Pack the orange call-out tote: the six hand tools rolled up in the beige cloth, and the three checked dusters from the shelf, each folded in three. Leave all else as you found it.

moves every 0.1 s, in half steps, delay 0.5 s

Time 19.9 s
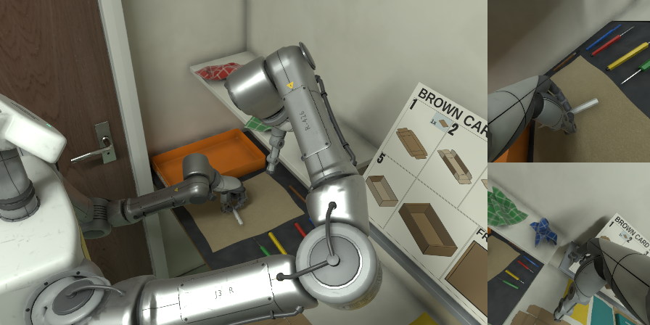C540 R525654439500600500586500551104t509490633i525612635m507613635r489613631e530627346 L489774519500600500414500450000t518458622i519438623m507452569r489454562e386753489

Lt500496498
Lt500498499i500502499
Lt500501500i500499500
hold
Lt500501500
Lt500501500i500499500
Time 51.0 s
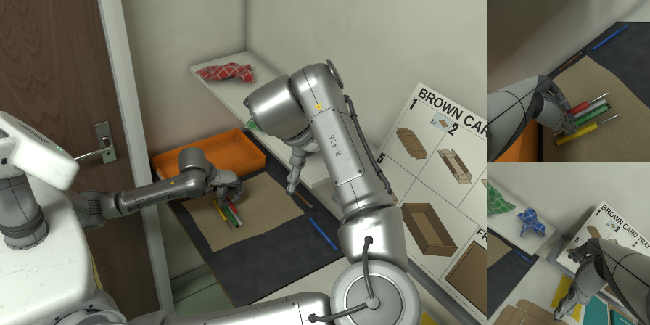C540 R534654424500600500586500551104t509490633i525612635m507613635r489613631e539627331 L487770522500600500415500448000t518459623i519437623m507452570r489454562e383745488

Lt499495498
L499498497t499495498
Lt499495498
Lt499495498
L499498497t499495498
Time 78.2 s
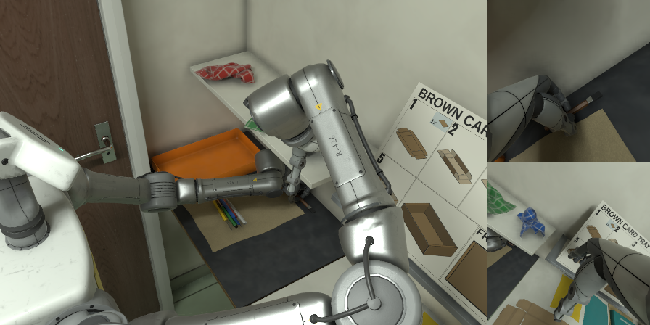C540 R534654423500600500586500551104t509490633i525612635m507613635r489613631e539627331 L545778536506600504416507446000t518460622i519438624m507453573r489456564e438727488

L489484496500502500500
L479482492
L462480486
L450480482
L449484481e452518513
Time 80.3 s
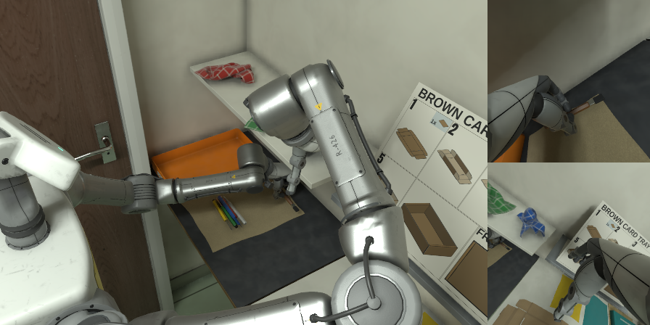C540 R534654424500600500586500551104t509490633i525612635m507613635r489613631e539627331 L532769531506600503416507446000t518459622i519439624m507452570r489455562e422733493

L428490480
L426490479501500498500
L428492480
L433496483501500498500
L438498484501500498500
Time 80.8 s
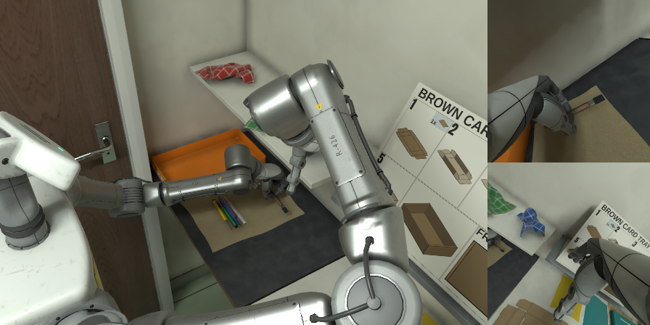C540 R533654424500600500586500551104t509490633i525612635m507613635r489613631e539627331 L519767528507600504416509446000t518459622i519439624m507452570r489455562e408738493

L436502483502500497500
L433504483502500497500
L436506483503502495500
L444508485503502495500
L456510488502502497500
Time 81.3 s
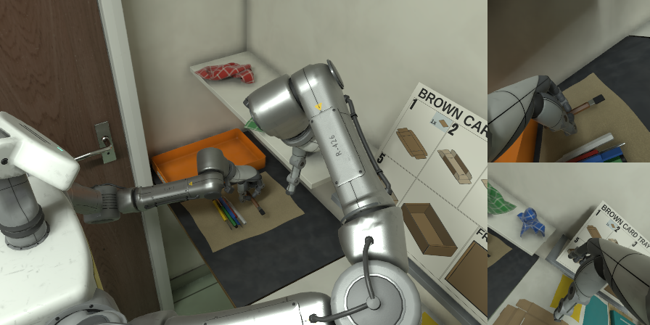C540 R534654424500600500586500551104t509490633i525612635m507613635r489613631e539627331 L501765523510599506417511446000t518459622i519439624m507452570r489455562e390743491

L470510491
L484510495
L492510498t500494498i500503499
L497512498e496500500
L497512498e498500499
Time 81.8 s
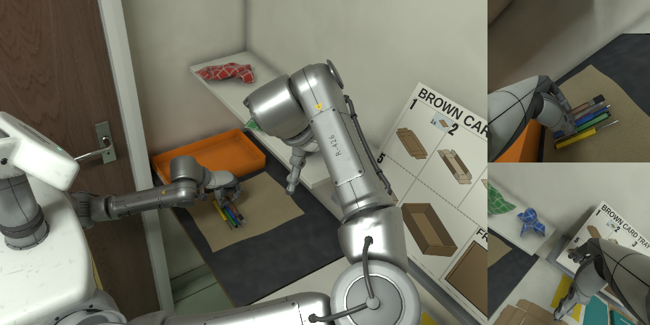C540 R533654424500600500586500551104t509490633i525612635m507613635r489613631e539627331 L486767520514599508417516447000t518459622i519439624m507452570r489455562e374745487

L497510498e499502497
L499508497501500498500e502504497
hold
hold
hold
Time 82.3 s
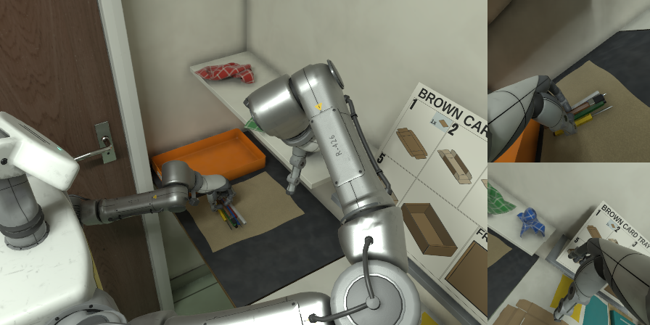C540 R534654424500600500586500551104t509490633i525612635m507613635r489613631e539627331 L482770519514599509417517447000t518459622i519439624m507452570r489455562e369746485

Lt500497499i500502499
Lt500501500i500501500
Li500499500
Lt500501500
Lt500501500i500498500
hold
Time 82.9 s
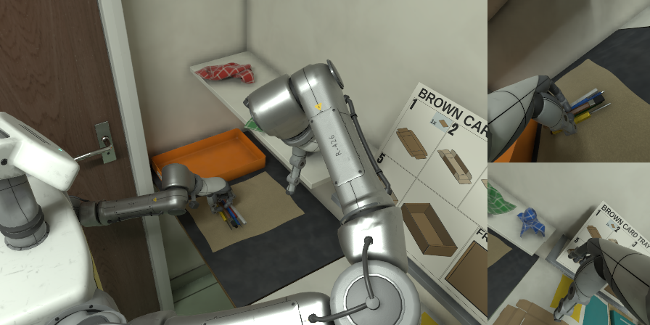C540 R534654424500600500586500551104t509490633i525612635m507613635r489613631e539627331 L482772519515598509417517448000t518459622i519439624m507452570r489455562e369746484

Lt499505500i499495500m500501504r500501504
Lt499508500i499493500m500500506r500501506
Li499495500m500500507r500501506
Lm500500505r500501505
Lm500501503r500501504
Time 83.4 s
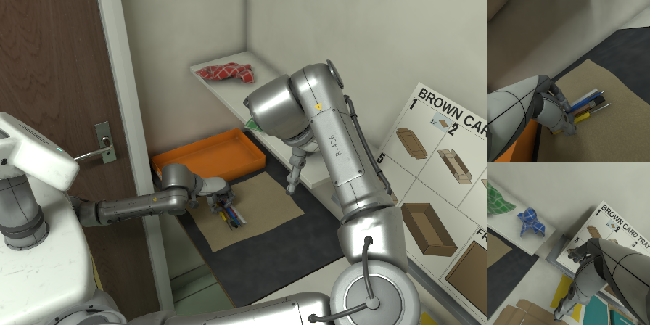C540 R534654424500600500586500551104t509490633i525612635m507613635r489613631e539627331 L482772519515598509417517448000t518460623i519437624m507452570r489455562e369746484

Lm500500502
Lm500500502
hold
hold
hold
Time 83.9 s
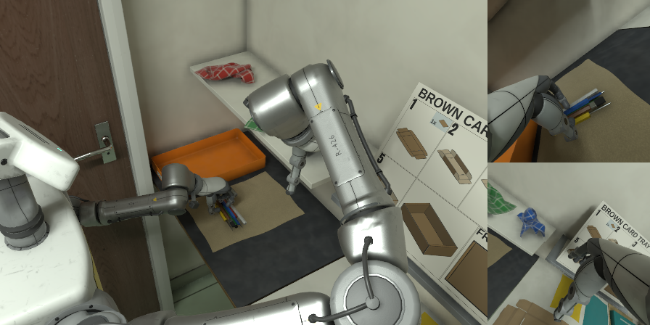C540 R534654424500600500586500551104t509490633i525612635m507613635r489613631e539627331 L482772519515598509417517448010t517468623i518430624m507453578r489456569e369746484

L497494498
L497486498
L495476497
L494470494
L491470492499500502500
L484476488498500503500
L477478484496502507500
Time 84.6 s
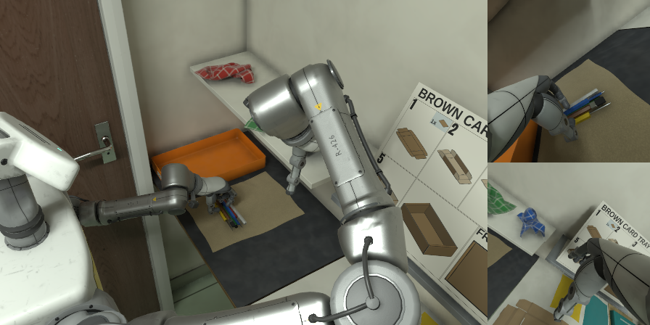C540 R534654424500600500586500551104t509490633i525612635m507613635r489613631e539627331 L481771519515598509417518448010t517468623i518430624m507454580r489457571e368746485

L470480480494502510500
L468480476492504514500
L466482475492504514500
L469484477493504512500
L475488480494502510500
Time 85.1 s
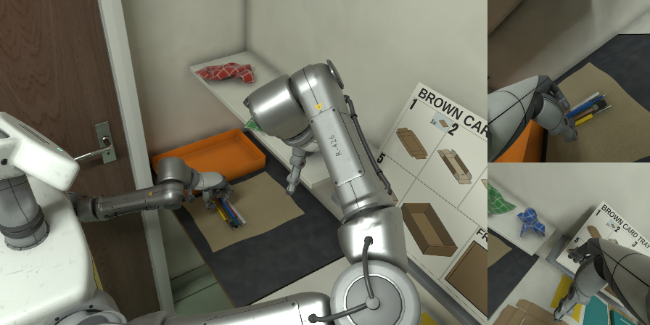C540 R534654424500600500586500551104t509490633i525612635m507613635r489613631e539627331 L478765517513599507416515448010t517468623i518430624m507454580r489457571e367744487

L482492487495502509500
hold
hold
L499498497
hold
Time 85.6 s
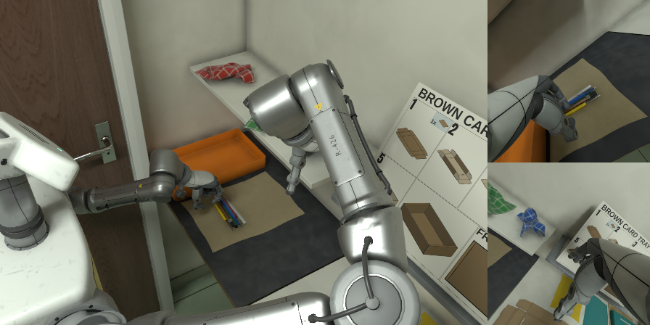C540 R534654424500600500586500551104t509490633i525612635m507613635r489613631e539627331 L470761512503600502414503449010t517468623i518430624m507454580r489457571e364741490

Le512512488
Le525536462
Le539552442
L501498498e548554435
Le552548433
Le556544433
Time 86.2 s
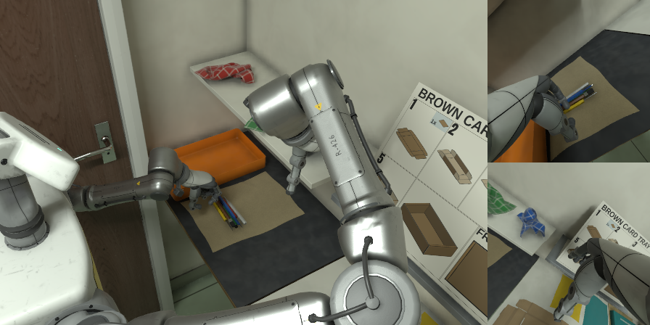C540 R534654424500600500586500551104t509490633i525612635m507613635r489613631e539627331 L468760510500600500413500450010t517468623i518430624m507454580r489457571e363739492

Le557538436
Le542524457
L499498497
hold
hold
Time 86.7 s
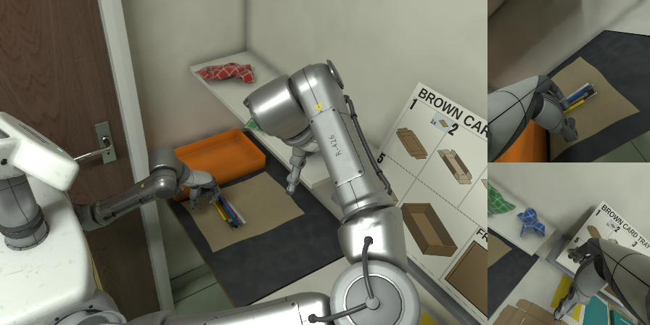C540 R534654424500600500586500551104t509490633i525612635m507613635r489613631e539627331 L469760510501600499413500450010t517468623i518430624m507454580r489457571e372751477

Li500499501
Lt498506506i499491507m499499509r500501504
Lt496520512i501477512m498491532r499500524
Lt493534510i504466509m498462550r498474552
Lt494534503i505473503m499439542r498446553
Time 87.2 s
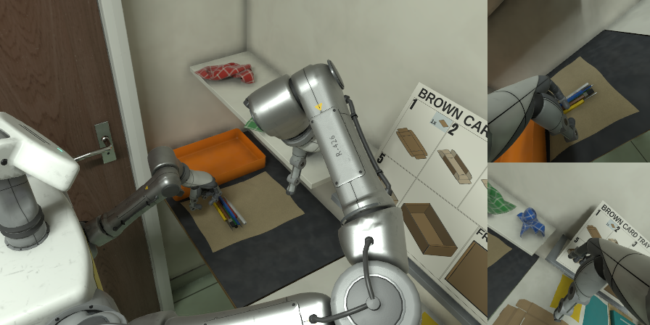C540 R534654424500600500586500551104t509490633i525612635m507613635r489613631e539627331 L468760510500600500413500450010t517468623i518430624m507454580r489457571e380757468

Li506486500m501446521r500433532
Li504492499m502471504r501462510
Lm502489500r501483499
Lr501492498
hold
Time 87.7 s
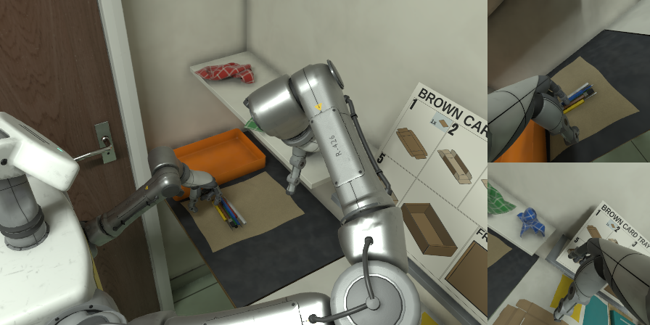C540 R534654424500600500586500551104t509490633i525612635m507613635r489613631e539627331 L468760510500600500413500450063t511495635i520400636m504432625r488447613e380756468

L498500499t501493501i500501500m500504500r500502499
L498506499t502490501i500505500m500508500r500508500
L499514497501500498500t502488501i500507500m500510500r500511500
L499518497t502489501i501505499m500510500r500510500
L498520496501502498500t502489500m500510500r500511500
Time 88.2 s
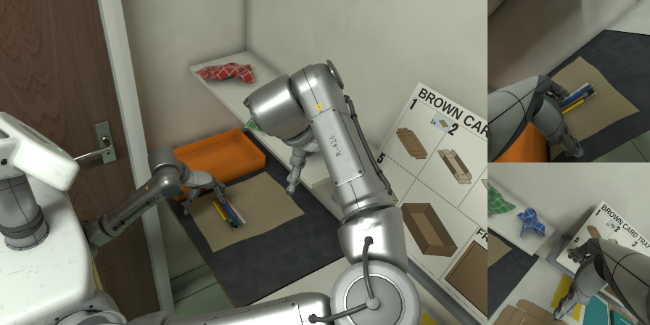C540 R534654424500600500586500551104t509490633i525612635m507613635r489613631e539627331 L468760510500600500413500450104t509510633i525389635m507388636r488391632e380756468

L498522496501502498500t502489500i500505499m500511500r500511500
L499522497501502498500t502490500i500507500m500511500r500511500
L499520497t502490500i500510500m500511500r500510500
L499518497501500498500t501491500i500510500m500511500r500510500
L499516497t501492500i500510500m500511500r500505500
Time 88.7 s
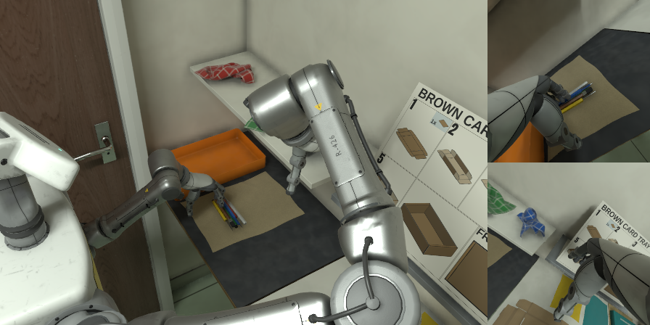C540 R534654424500600500586500551104t509490633i525612635m507613635r489613631e539627331 L469763510501600500413501450082t511497634i525399637m507398636r489399631e378757466

L499514497t500498500i500510500m500505500r500505500
L498514499t500498500m500504500r500504500
L498512499t500499500i500505500
L498510499t500499500
L498510499t500494499i500505499m500502499
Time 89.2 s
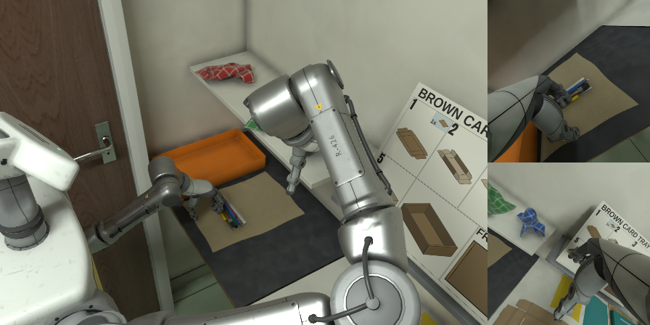C540 R534654424500600500586500551104t509490633i525612635m507613635r489613631e539627331 L469769510502600501413502451051t513480634i525410636m507416636r489416631e376758463

L498508499t500501500i500502500m500500499
L499504497t500501500i500501500
Lt500502500m500499500
hold
Lm500500501
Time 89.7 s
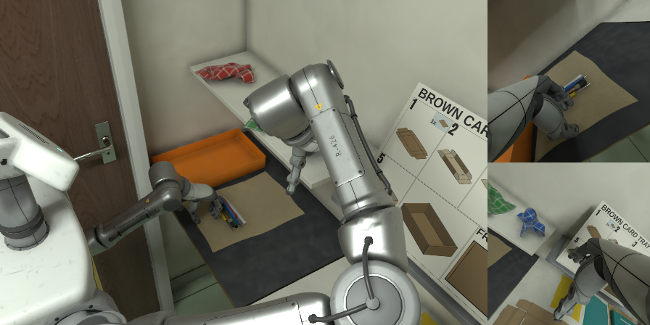C540 R534654424500600500586500551104t509490633i525612635m507613635r489613631e539627331 L469773510502600501413502451038t514476634i525421636m507423636r489423631e374758461

hold
Lt500498501i500504500m500502501r500503500
Lt501496501i500506500m500505500r500505500
Li500506500m500506500
Lt501494500i500506500m500506500r500504500
Lt501494500i500506500m500506500r500504500
Lt501494500i500506500m500506500r500504500
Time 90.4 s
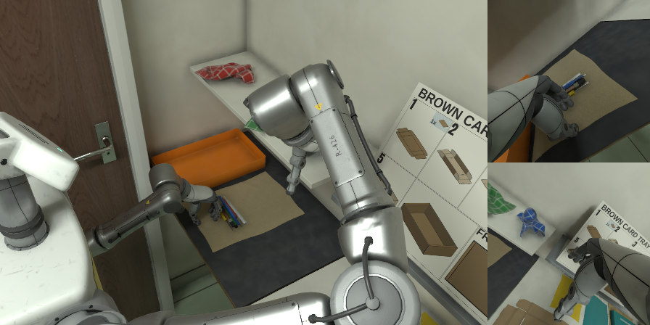C540 R534654424500600500586500551104t509490633i525612635m507613635r489613631e539627331 L469775510502600501413502451036t514476634i525423636m507423636r489423631e374759461

Lt501494500i500506500m500506500r500504500
Lt501494500i500506500m500506500r500504500
Lt501494500i500506500m500506500r500504500
Lt501494499i500507499m500506499r500505500
Lt501493499i500507499m500506499r500505500
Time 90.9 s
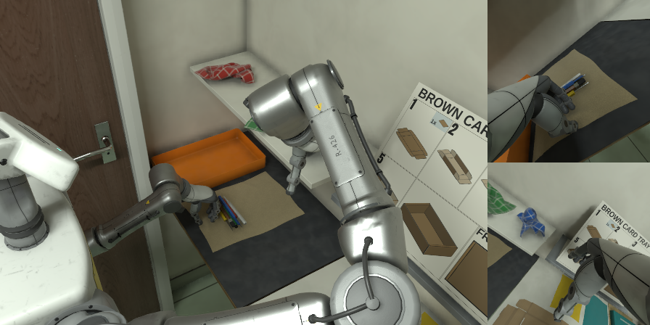C540 R534654424500600500586500551104t509490633i525612635m507613635r489613631e539627331 L469774510502600501413502451020t515469635i525433636m507432636r489430631e374758461

Lt501494500i500506500m500506500r500505500
Li500505499m500505500r500505500
Lt501495500m500505500r500505500
Lt501493499r500505500
Lt501492499r500505500
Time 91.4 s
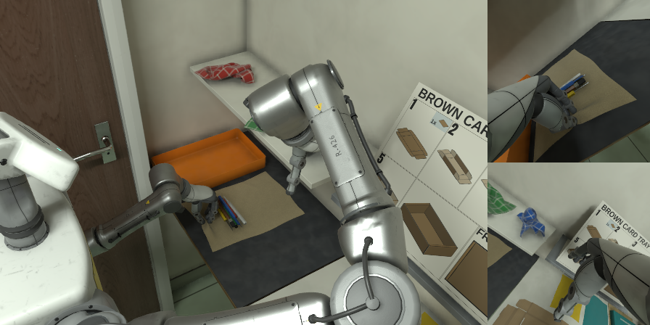C540 R534654424500600500586500551104t509490633i525612635m507613635r489613631e539627331 L469774510502600501413502451001t517460634i525444635m507442635r489437631e374758461

L498500499t501492497i498503499m499504498r500505500
Lt502487496i498505498m499506497
Lt502486495i498506498
Lt502487496
Lt502487496
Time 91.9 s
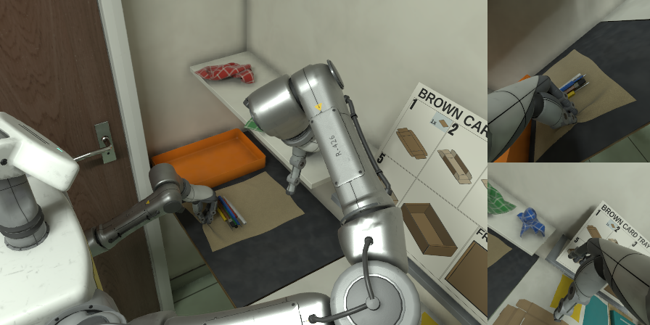C540 R534654424500600500586500551104t509490633i525612635m507613635r489613631e539627331 L469774510502600501413502451000t517458636i526446635m507446637r489444631e374758461

Lt502487496
Lt502487496
Lt502487496
Lt502487496
Lt502487496
Lt502487496
R493504503t500503501i500497501m500497500r500497500 L498498499t502487496
R485518510500498500500t501506501i500494501m500493500r500493500 L498496499t502487496
R477532519500494500500t501509500i500491500m500491500r500491500 L498492499t502487496
R471542525500492500500t502510500i500490500m500490500r500490500 L498488499t501487496
R466548529500492500500t502509500i500491499m500489500r500490500 L500484500t501487496
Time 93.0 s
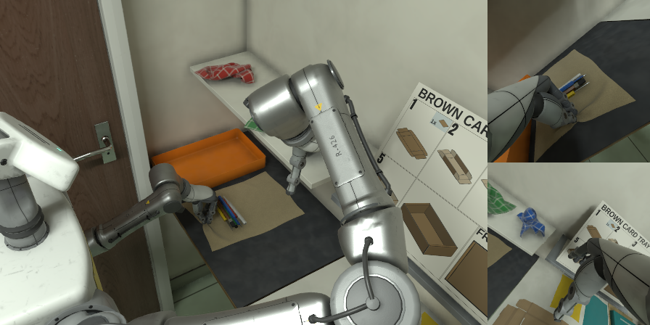C540 R534654423500600500586500551104t509490633i525612635m507613635r489613631e539627331 L469774510502600501413502451000t517457635i525446636m506446637r489449631e374758461

R465552531500494500500t502509500i500491500m500489500r500489500 L500484500t501487496
R464554532500492500500t502510500i500490500m500489500r500489500 L498486499t501487496
R464556532503492499500t502510500i500490500m500489500r500489500 L498488499t501487496
R464558530503492499500t502510500i500489500m500489500r500489500 L499488497t501487496
R465558528500492500500t502510500i500489500m500489500r500489500 Lt501487496
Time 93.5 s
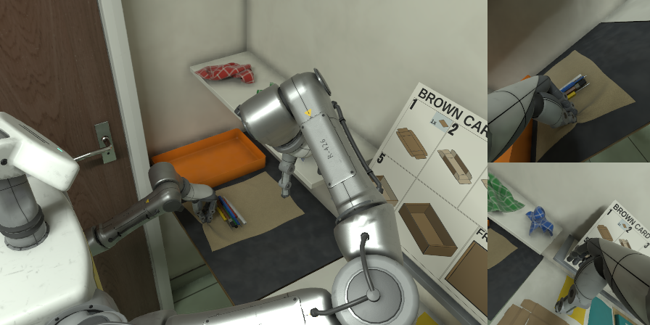C540 R529662428500600500584500555084t511501634i525600636m506601635r489602631e540630335 L469773510502600501413502451000t517457635i525446636m506446637r489449631e374758461

R465560528500494500500t502510500i500495500m500495500r500495500 L499494497t501488496
R467564527500494500500t500502500i500495500m500495500r500496500 L498496499t501488496
R467566527503492499500t500502500i500497500r500498500 Lt501488496
R468568525503492499500t500501500m500499500 Lt501487496
R467570524503494499500t501511498i500494499m500497499 Lt501487496
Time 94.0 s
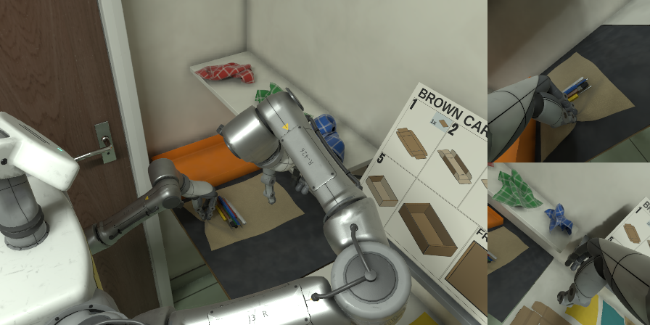C540 R519679438500600500579500561048t513518634i525582636m506582635r489582631e541637347 L469770510502600501413502451000t517457636i525446636m506445637r489449631e375758463

R467572524500494500500t500501500i500499500m501500500 Lt501487496
R467572524500492500500t500499500i500501500m500500501 Lt501488496
R468572525503494499500m500501500 Lt501488496
R468570525503494499500 Lt501488496
R470568526503494499500 Lt501487496
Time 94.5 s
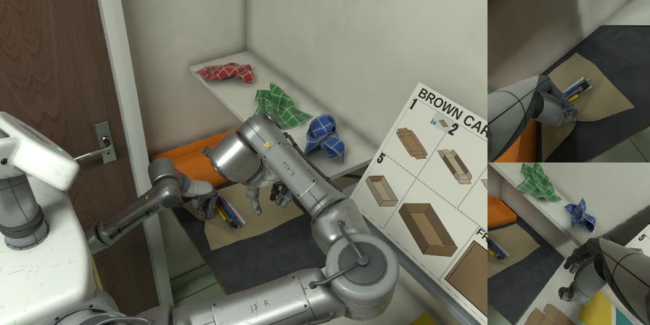C540 R511698446501600501575499566036t514525634i525576635m506577635r489578631e541647358 L469770510502600501413502451000t517457635i525446636m506445637r489449631e375758463

R470566526501494498500e488552535 Lt501487496e502500501
R472566527500494500500 Lt501487496
R472564527502494501500 Lt501488496
R473564530503494499500 Lt501488496
R472564532503492499500 Lt501488496
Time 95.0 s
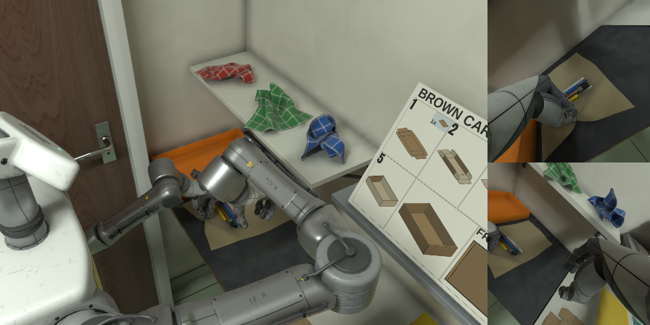C540 R503715453501600501572499570037t514524634i525577635m507577635r489578631e539656366 L469770510502600501413502451000t517457635i525446636m506445637r489449631e375758463

R471568534503492499500 Lt501487496
R469566535503494499500 Lt501487496
R471564534501494498500 Lt501488496
R474558531501494498500 Lt501488496
R476552528 Lt501487496
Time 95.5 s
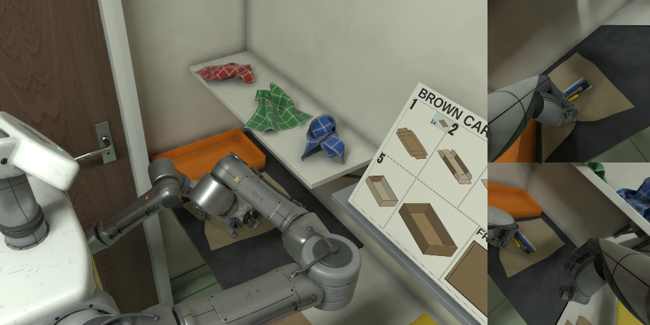C540 R496734462501600501567498574037t514524634i525577635m507577635r489578631e535668376 L469770510502600501413502451000t517457635i525446636m506445637r489449631e375758463

R479544523502496501500e477538519 Lt501487496
R483534520e481536512 Lt501488496
R490524513503498499500e488520509 Lt501488496
R495510504503498499500e495506504 Lt501488496
Re500500500 Lt501487496
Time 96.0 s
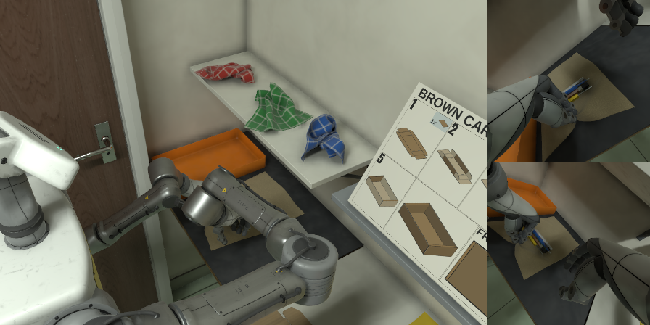C540 R488751472502600501563498578037t514524634i525577635m507577635r489578631e528679386 L469770510502600501413502451000t517457635i525446636m506445637r489449631e375758463

Lt501487496
Lt501488496
R499498497 Lt501488496
Lt501488496
R498496496 Lt501487496
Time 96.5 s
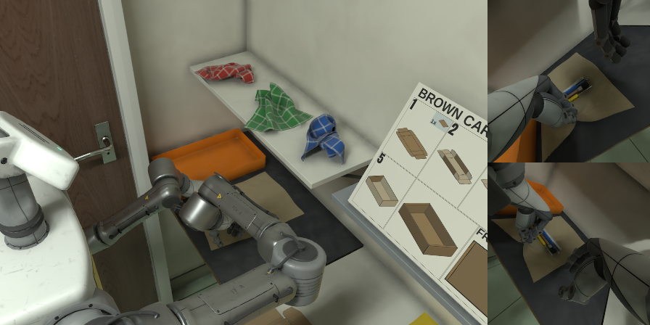C540 R485758476502600502561497579037t514524634i525577635m507577635r489578631e524685390 L469770510502600501413502451000t517457635i525446636m506445637r489449631e375758463

R499496495 Lt501487496
Lt501488496
Lt501488496
Lt501488496
Ri500499500m500499500r500499500 Lt501488496
R496500502t500502500m500500501 L498500496t500494497i499501499m500500498r499495501
R494504506t500507499i500496499m500499500r500499500 L496504495t499507499i500486502m500488500r500488501
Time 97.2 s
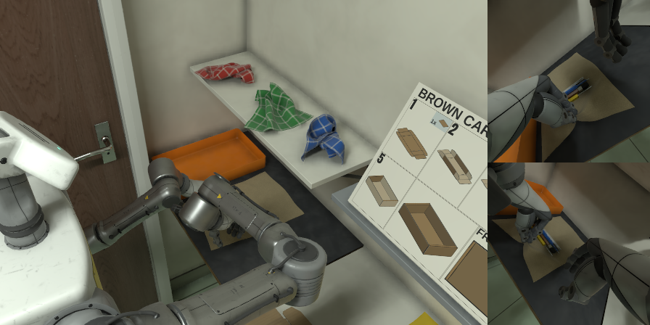C540 R485758476502600502561497579037t514524634i525577635m507577635r489578631e524685389 L469770510502600501413502451000t517457635i525446636m506445637r489449631e375758463

R492508509t500501500i500499500 L494508494t497516499i501481500m500481499r500475502
R490510513500502500500 L494508494t497519500i500481499m500485499r500483500
R489510514 L496506495t498512500m500489499r500492498
R490510517i500501500 L497502498r500496498
R487512518 L495494501
R487514518 L492486509
R487514518502502501500 L488480516
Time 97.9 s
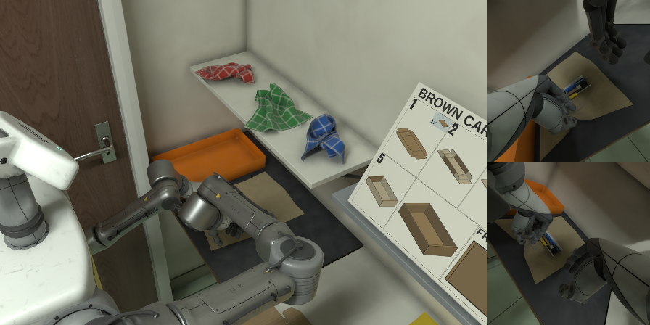C540 R484760478502600502561497579032t515527633i525575635m507576635r489577631e523686391 L468771509502600501413502451019t516466634i526431636m507431636r489430633e374758462

R489512519 L487476522
R489512519501502498500 L485480526
R490512517501502498500 L485488526
R488512516e479518511 L484498527
R489512514 L481502531
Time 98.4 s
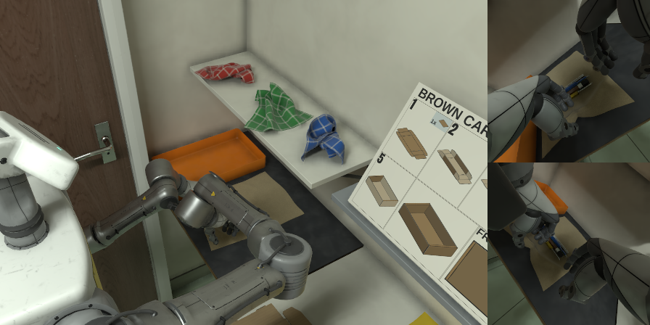C540 R481764484501600502562498578034t514525634i525576635m507576635r489577631e517689396 L466770511502600501413502451034t514474634i525424635m507424635r489423631e373757463

R490510513 L480504533
R493508512 L481506531
R494506510500502500500 L483506525
R494504506 L487504518
R496500502 L492502509
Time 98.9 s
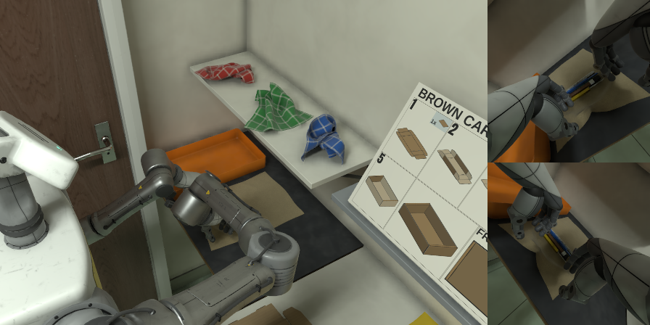C540 R478768489502600502563498577035t514525634i525576635m507576635r489577631e511692400 L462768520502600501413502451034t514474634i525424635m507424635r489423631e370755468

hold
hold
hold
hold
R499502497 L500502500
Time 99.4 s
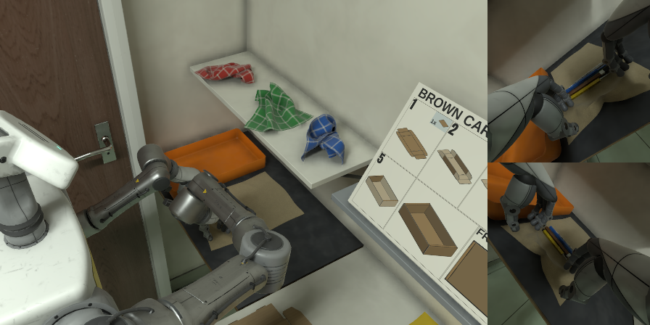C540 R477770492502600501564498577035t514525634i525576635m507576635r489577631e508694402 L458770526502600501413502451034t514474634i525424635m507424635r489423631e367753470

R501506498 L500506500
R500510500 L502510501
R500512500 L502510501
R500512500 L502512501
R500512500 L500512500
R500510500 L500508500
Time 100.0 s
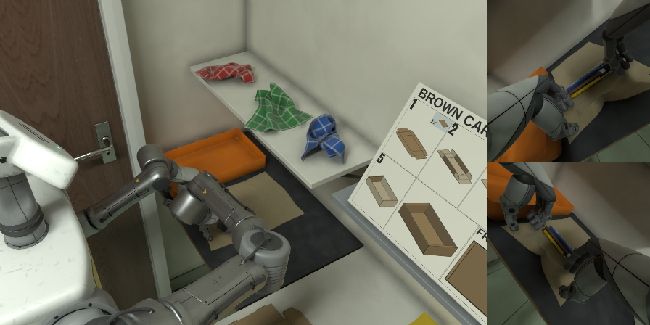C540 R477770492502600502564498577035t514525634i525576635m507576635r489577631e508694402 L458770526502600501413502451034t514474634i525424635m507424635r489423631e367753470

R501506498 L501506498
L501502498
hold
Rt500502500i500499500r500497500
Rt500507499i500496499m500499500r500494500
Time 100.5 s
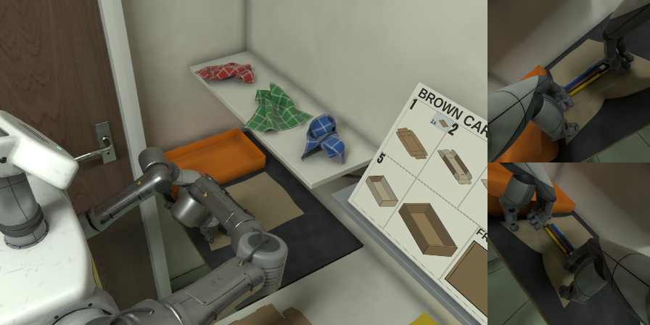C540 R477774493502600502564498577035t514525634i525576635m507576635r489577631e507695403 L459774527502600501413502451034t514474634i525424635m507424635r489423631e367754470

Rt500508499i500495499m500498500 Lt501497500i500501500m500501500r500501500
Rt500507499m500498500 Lt501494500i500504500m500505500r500504500
R500498500t500504499i500497500m500497500r500498500 L501498498
R502498501t500503500r500498500 L503500499t501494500i500504500m500505500r500504500
R502498501t499497501i500501501r500497500 L503500499t501495500i500504500m500505500r500504500
Rt500499502i500498501m500496501r500495500 L503498499i500504500m500505500r500504500
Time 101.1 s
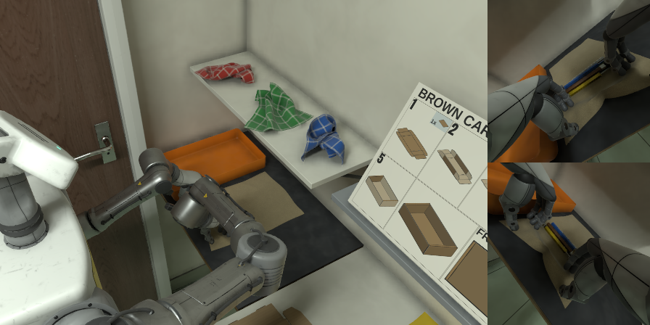C540 R477775493502600502564498577032t515528634i525575635m507576635r489574631e506696403 L459774527502600501413502451034t514475634i525424635m507424635r489423631e368754469

R502498501t500500501m500496500r500495500 L504500500t501495500i500504500m500505500r500504500
Rt500503501i500495500m500495500r500495500 Lt501495500i500504500m500505500r500504500
R502498501t501504500i500495500m500494500r500495500 L503498499t501494500i500504500m500505500r500504500
R502498501t501504500i500495500r500495500 Lt501494499i500504500m500505500r500504500
Rt501505500i500495500m500495500r500495500 L503500499t501494500i500504500m500505500r500504500
